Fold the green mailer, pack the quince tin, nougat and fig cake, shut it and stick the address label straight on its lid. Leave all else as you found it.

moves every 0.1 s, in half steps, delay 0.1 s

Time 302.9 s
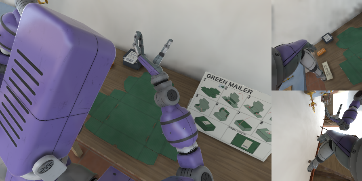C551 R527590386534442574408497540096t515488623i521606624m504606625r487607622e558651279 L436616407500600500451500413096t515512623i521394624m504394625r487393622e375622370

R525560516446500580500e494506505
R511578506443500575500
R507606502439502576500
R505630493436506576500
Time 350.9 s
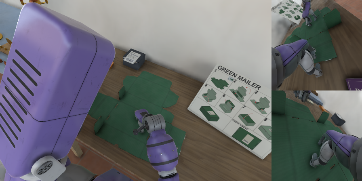C551 R518700356500600502469498595025t520519606i516575608m506544574r490540566e543674264 L445696391493600502403493521005t516481606i520465572m506456574r490460566e368653354

Rt498500501 L507522499
L507524499
L510520496
Rt498499501 L517508492
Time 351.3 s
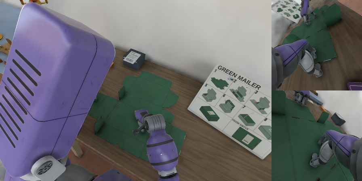C551 R518699356500600502469498595025t519520606i516575608m506544574r490540566e543674264 L447701390493600502402493521005t516481606i520465572m506456574r490460566e369655354

L519504491
hold
L506498498
L506488498
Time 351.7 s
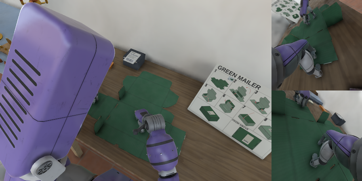C551 R518699356500600502469498595025t519519606i516575608m506544574r490540566e543674264 L448701389493600502403493521006t516482607i520465572m506456574r490460566e370655354

L509476498
L512466495
Rt498499500 L517460492
L523458490
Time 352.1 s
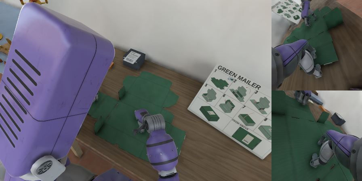C551 R518699356500600502469498595025t519519606i516574608m506544574r490540566e543674264 L449695389493600502403493521007t515483608i520465572m506456574r490460566e370653356

L531460486
L538464482
L542470478500500500500
L547480477501500504500
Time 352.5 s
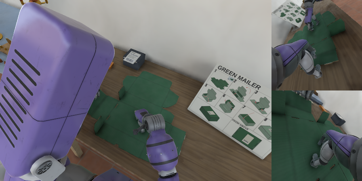C551 R518700356500600502469498595025t518519606i516574608m506544574r490540566e543674264 L455686386493600502403492521008t515484607i520465572m506456574r490460566e374653359

Rt500499501 L548492476504500510500
Ri498507503 L548502476508498517500
Rt501499500 L545512478510498523500
L541520480511498525500
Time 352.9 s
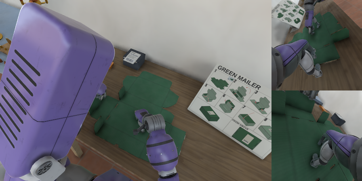C551 R518700356500600502469498595025t518519606i516575608m506544574r490540566e543674264 L464682382483598507404481520005t516481606i520465572m506456574r490460566e386653364

Rt500499501 L532522485509498522500
L522522491508500517500
Rt501498501 L510504496500500503500
L503476500487500482500
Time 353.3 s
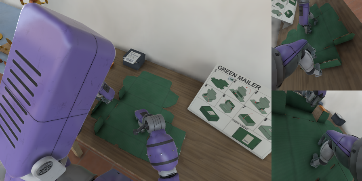C551 R518700356500600502469498595025t518520606i516575607m506544574r490540566e543674264 L469684379469594514407467518004t516480606i520465572m506456574r490460566e394654366

Rt502498501i499505504 L485458510478502461500
L463454522479502444500
L444458531482500435500
L434462537484500431500
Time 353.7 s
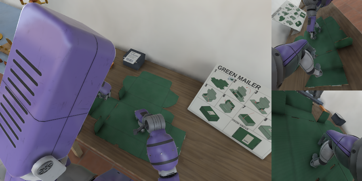C551 R518700356500600502468499595025t518519606i516575607m506544574r490540566e543674264 L465676381501600500402501521005t516480606i520465572m506456574r490460566e377654359

L440468538487500437500
L451476533489500448500
L466484522492500464500
Rt501499501 L485494510497500484500
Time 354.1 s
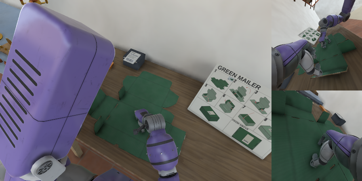C551 R518700356500600502468499595025t518519606i516575607m506544574r490540566e543674264 L455669387542590491412543519005t516480606i520465572m506456574r490460566e365656349

L497500505
hold
hold
Lt500501501i500501504
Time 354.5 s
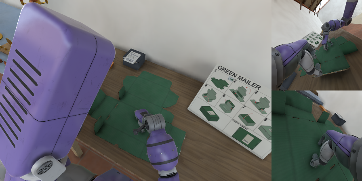C551 R518700356500600502468499595025t518519606i516575607m506544574r490540566e543674264 L454668388546588490414547519005t516480606i520465572m506456574r490460566e365657349

Lt501505508i500497526m500499511r500501505
Lt501515516i501472550m499491531r499499524
Lt500526516i502438548m498462547r498473550
Lt501526509i501433525m498441539r497446550
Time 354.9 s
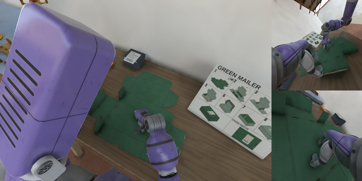C551 R518700356500600502468499595025t518519606i516575607m506544574r490540566e543674264 L454668388546588490414547519036t517495622i521440623m505447606r489459593e365657349

Lt499516502m499447519r498436529
Lt498507499i500483496m500474503r500463508
Ri498506504 Lm500490499r500482498
Li500497499r500492498
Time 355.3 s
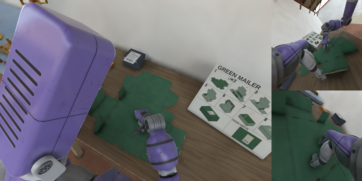C551 R518700356500600502468499595025t518519606i516575607m506544574r490540566e543674264 L454668388546588490414547519096t516512623i521396625m504397625r488400623e365657349

L503516500499500499500
L504542499499500496500
Rt500499501 L516566494499500496500r500499500
L529578487499500496500e515534481
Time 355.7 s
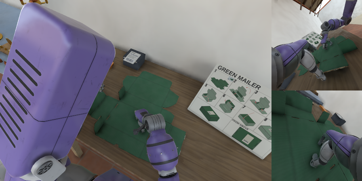C551 R518700356500600502468498595025t518519606i516575607m506544574r490540566e543674264 L456676387548587490415549519096t515512623i521394624m504394625r487393621e366661346

L539570481
L541552482
L542530481
L545510479500498497500
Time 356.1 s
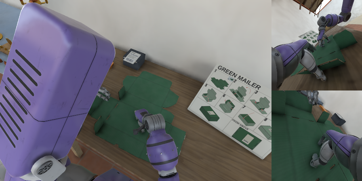C551 R518700356500600502469498595025t518519606i516575607m506544574r490540566e543674264 L464687383549587489415550519096t515512623i521394624m504394625r487393621e371667344

L538492482499498493500
L525478489498500491500
L517462492498500491500
L523446490498500491500
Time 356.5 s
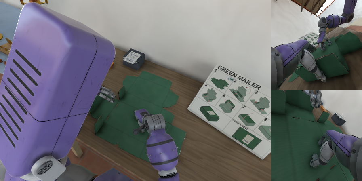C551 R518700356500600502469498595025t518519606i516574607m506544574r490540566e543674264 L470682380554584489418555517096t514515622i521394624m504394625r487393621e373668344

L536438484498500491500
L550436475499500490500t502495502
Ri498507505 L558444469498500489500t502493503
L566462468496500487500t503491503
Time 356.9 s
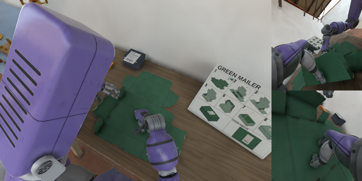C551 R518700356500600502469498595025t518519606i516575607m506544574r490540566e543674264 L480669375559580488422560517096t514517621i521394624m504394625r487393621e377668347

L566480468495500486500t503491503
R500522497 L561496470495500486500t503493502
L547504477496500487500
hold
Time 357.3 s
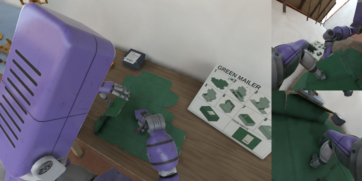C551 R518699356500600502469498595025t518519606i516574608m506544574r490540566e543674264 L492666368566574486428567516096t516510624i521394624m504394625r487393621e385673346

L506504497
L501502501t501499500
Rt500500501i498507504 Lt501500500
hold
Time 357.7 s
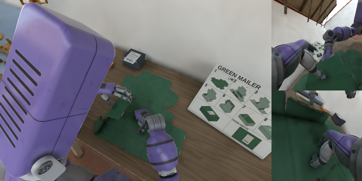C551 R518699356500600502469498595025t518519606i516574608m506544574r490540566e543674264 L493666368567573486429568515096t516510623i521394624m504394625r487393621e385673346

hold
Lt501499500
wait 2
Lt500498500
hold
Ri498507504
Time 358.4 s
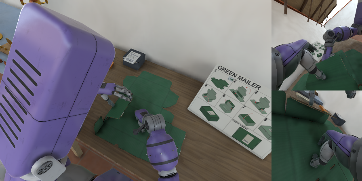C551 R518699356500600502469498595025t518519606i516574608m506544574r490540566e543674264 L493666368567573486428568515096t516509623i521394624m504394625r487393621e385673346

L492484509501496507500
L479458519503488516500
L482432519503482524500
L495414515502480533500
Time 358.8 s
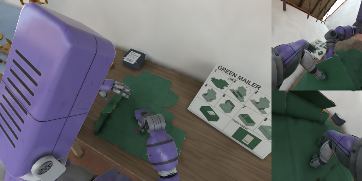C551 R518699356500600502469498595025t518519606i516575608m506544574r490540566e543674264 L489657370559580492420560511096t516508623i521394624m504394625r487393621e382666352

L511440506501476534500t500503500
R500520497 L520480495498472531500
R500500497i499508504 L522524486496474528500t499503500
R499470496 L522550483496474525500
